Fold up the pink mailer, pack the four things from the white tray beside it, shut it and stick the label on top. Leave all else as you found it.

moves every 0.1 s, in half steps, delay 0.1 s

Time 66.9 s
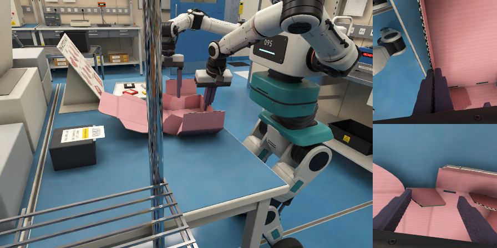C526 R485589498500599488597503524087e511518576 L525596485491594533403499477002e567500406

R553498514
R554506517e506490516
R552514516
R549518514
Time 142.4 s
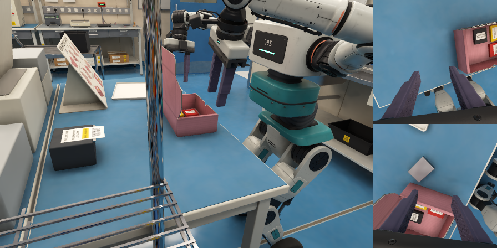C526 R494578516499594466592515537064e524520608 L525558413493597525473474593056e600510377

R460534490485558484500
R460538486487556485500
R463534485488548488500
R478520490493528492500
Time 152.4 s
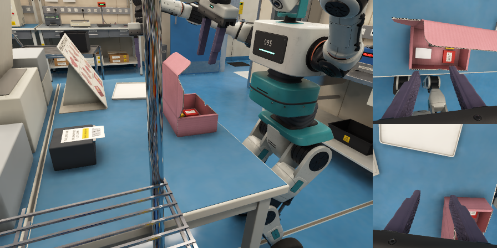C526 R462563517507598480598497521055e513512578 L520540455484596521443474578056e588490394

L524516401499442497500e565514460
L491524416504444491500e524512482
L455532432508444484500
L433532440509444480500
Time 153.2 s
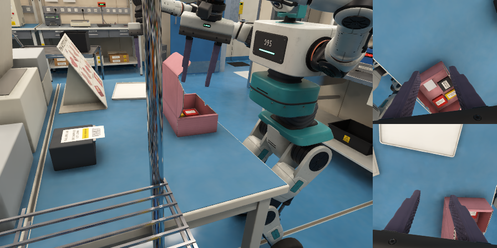C526 R462563517507598480598497521055e513512578 L508550420488598515401487502056e588496390

R511500490 L459550474509446485500e460516519
R518498486 L474554499508458488500
R515500487500502500500 L483546518505470494500
R510500494 L491526518504484497500
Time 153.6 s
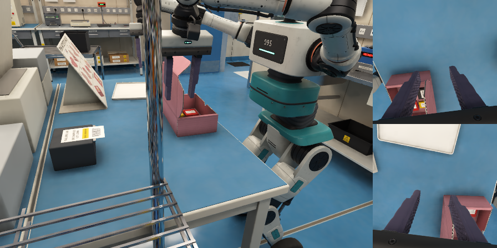C526 R464563515507598480598497521055e513511578 L499559415493598519407501463056e578499395

R503500499
L499500502
hold
R499500497 L499500502
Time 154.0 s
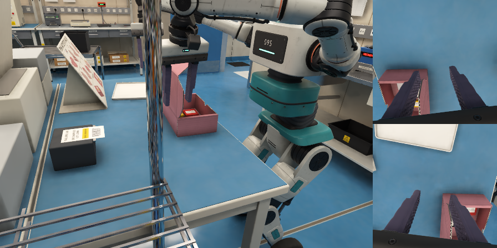C526 R465563514507598480598497520055e513511579 L498563417493598520410503457056e577501395

R502500486 L492500512
R506500472 L485500522
R506500472 L486500524
R505500480 L491500518
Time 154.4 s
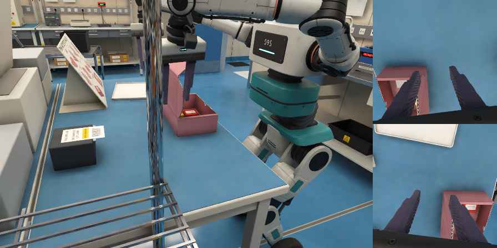C526 R466563510507598480598497520055e513511577 L496563420493598520410503457056e575501396

R504500486 L496500514
R504500491 L498500510
R507500494 L503500508
R511500496 L506500510
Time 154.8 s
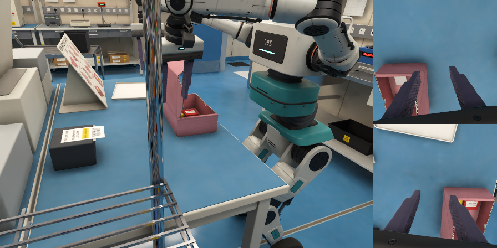C526 R466563508507598481598497520055e512511575 L495563423493598520410503457056e574500398

R515500496499494502500 L508500511499506502500
R518500495498488504500 L511500514499512502500
R520500494497488501500 L514500518501510503500
R525500494497492501500 L517500521501508503500
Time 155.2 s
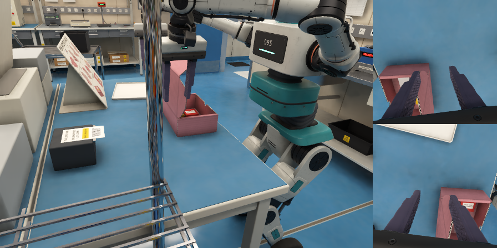C526 R469563508506598481597499526055e513511577 L497563424494598519407501462056e575500397

R530500492 L519500525
R533500491498498499500 L519500529502502501500
R534498485 L518498533
R533498482498498499500 L515500534502502501500e511488501
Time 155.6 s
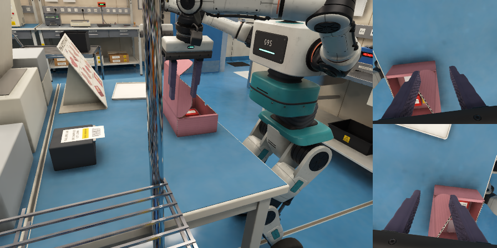C526 R475563507506598481596500530055e514510580 L502563429494598518406500466056e578498395

R521500488 L509500522502502501500
L504500511
hold
L499500502
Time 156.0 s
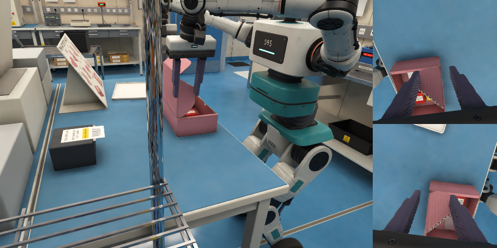C526 R479563505506598481595500530055e514510581 L504563432494598519406500467056e579497395

R504500495498500499500 L500500504
R513500486498498499500 L500500518502502501500
R523500475 L502500534
R522500468499498502500 L497500539500502500500
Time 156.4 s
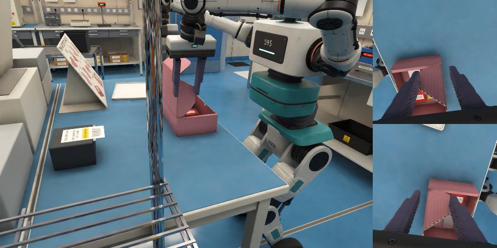C526 R481563503507598481595500531055e514510580 L504563435494598520405500468056e579497395

R516500466497498501500 L494500537502502501500
R515502463486500498500e499504502 L488502539513500506500
R516504457474500494500e500516520 L486504544524498514500
R516502457468500492500e498528528 L486502544529500514500
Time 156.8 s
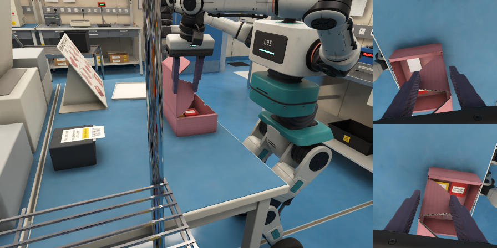C526 R485563496508596474595501532055e513510578 L502563443491596526405499468056e577497397

R513502462468500492500e497534530 L488502539530500512500
R516504479470500497500e505532546 L498504528525500516500
R522508495471500506500e514528564 L512506517518502524500
R529512505471498519500 L525510512511502534500
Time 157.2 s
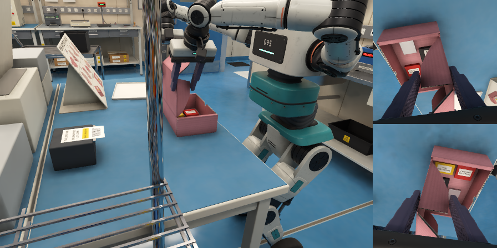C526 R488564489510588453595506532056e514516586 L501564451480588544405494468057e581503390

R531516510471496528500 L531516510505502542500
R532522513468496536500 L533524509501504549500
R532528513465494541500 L532528511501506554500e586532459
R531530510467492542500 L530530512502508552500e575536467
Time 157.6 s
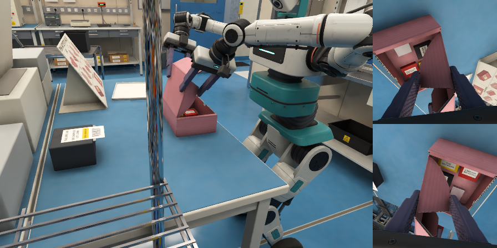C526 R495568491492574433588536530056e521523605 L508568453453575548412463470057e598508379

R527530508471492539500 L526528510502510547500e562550472
R521528508478494534500 L523528508497508540500e543560478
R516526508485496528500 L519526507494504532500e532558484
R511518505491498518500 L511516505495502520500
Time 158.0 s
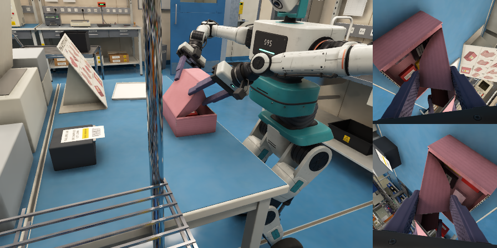C526 R501574493477555420572565524056e533532619 L514574456434555551428435476057e612519372

R504508502
hold
hold
R500502500500500500520 L498502499500500500519
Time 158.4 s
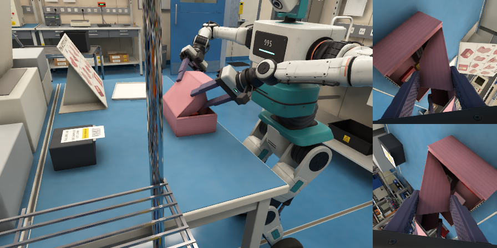C526 R502575493475552418568570523056e535535621 L515575456431552550432431477057e614524371

hold
hold
hold
hold
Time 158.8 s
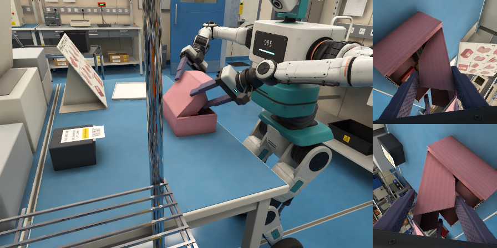C526 R502575493474552418568570523076e535535622 L514575456431551550432431477072e614524371

hold
hold
R499506506511494501500 L500502500
R497512516524484500500 L504504497500500496500
R492514521536474499500 L517496483501498487500e521496499
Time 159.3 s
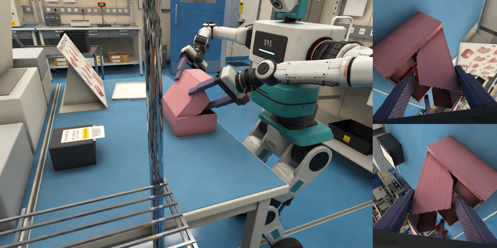C526 R502576494476554419568569526076e535534621 L514575456431552550432431477076e614524371

R489510524545466499500 L534482470502496481500e548500496
R490504522552462498500 L552476456495498473500
R493504519555462500500 L559472450484504464500
R498506514555470500500e445448410 L557460491479522466500
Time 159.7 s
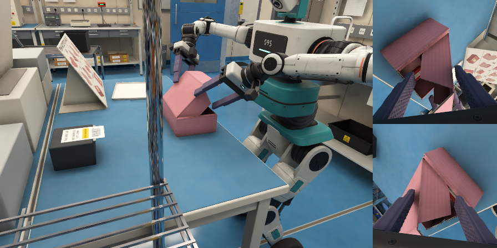C526 R500577498494577437557554561076e527527612 L521573449437561548423440476076e622523371

R501510512553480496500e455446408 L553448547478542472500
R504512511546490495500 L553456580478552476500
R507512508538498494500 L555476590479554479500
R505510504524502496500 L555508585479554479500
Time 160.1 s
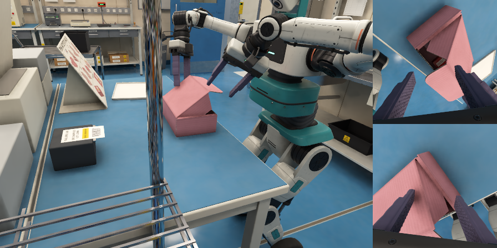C526 R500578501505595470546524586076e517517594 L534563456466580549410457507076e614512374

L549540578480552477500e395456550
R499506502 L536558579483548479500e387468562
L520562580485542484500
L499544577491526491500
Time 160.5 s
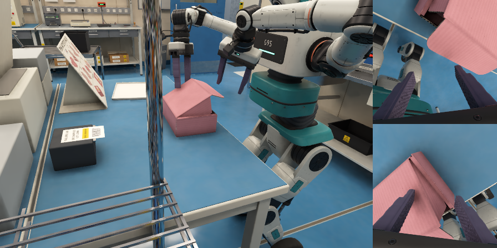C526 R501579501507598480547515587076e515514588 L545570474499591542416476548076e590501385

L480520566497510496500
L480504542
hold
L497500501
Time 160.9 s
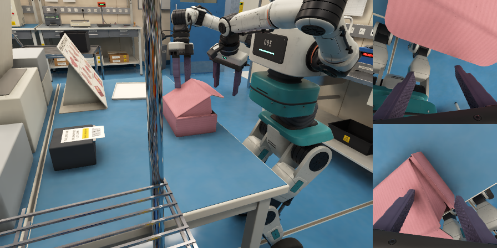C526 R501579501507598480547515587076e515514588 L543576488509592537421483560076e574500398

hold
hold
L489508495499498502500
L477520492498498504500
